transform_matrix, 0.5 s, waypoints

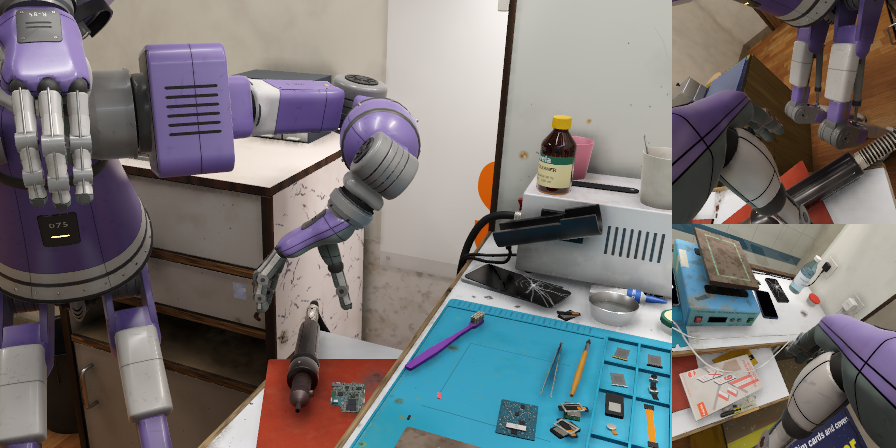R 442 44 1071, 0 0 -100, 100 0 0, 96, tips 15 -12 123, 21 106 124, 4 106 125, -13 107 122. L 238 316 800, 11 -5 -99, 37 93 0, 96, tips 15 10 124, 21 -103 125, 4 -104 125, -12 -104 122. Camera 1057 63 1240, -88 32 -36, 34 94 1
right matrix: 0.000 1.000 0.001 0.442 1.000 0.000 0.000 0.044 0.000 0.001 -1.000 1.071; gripper: 0.096; thumb: 0.015 -0.012 0.123; index: 0.021 0.106 0.124; middle: 0.004 0.106 0.125; ring: -0.013 0.107 0.122
left matrix: -0.922 0.371 0.112 0.238 0.368 0.928 -0.048 0.316 -0.121 -0.003 -0.993 0.800; gripper: 0.096; thumb: 0.015 0.010 0.124; index: 0.021 -0.103 0.125; middle: 0.004 -0.104 0.125; ring: -0.012 -0.104 0.122

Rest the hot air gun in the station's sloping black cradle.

right matrix: 0.000 1.000 0.000 0.442 1.000 0.000 -0.001 0.044 -0.001 0.000 -1.000 1.071
left matrix: -0.923 0.371 0.103 0.245 0.369 0.928 -0.044 0.315 -0.112 -0.003 -0.994 0.756; gripper: 0.055; thumb: 0.015 -0.014 0.124; index: 0.021 -0.080 0.125; middle: 0.004 -0.080 0.125; ring: -0.012 -0.080 0.122
